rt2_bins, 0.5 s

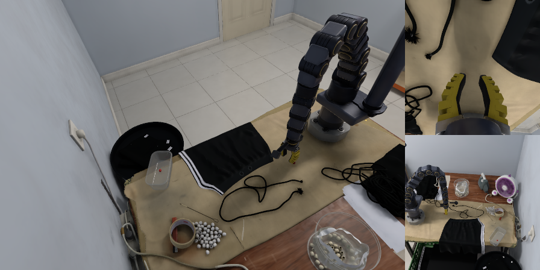R 276 62 57, -3 -3 -100, 15 -99 2, 25. Camera 740 438 802, -22 -64 -74, -89 43 -11

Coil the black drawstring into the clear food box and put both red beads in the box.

0 111 137 113 128 138 134 186
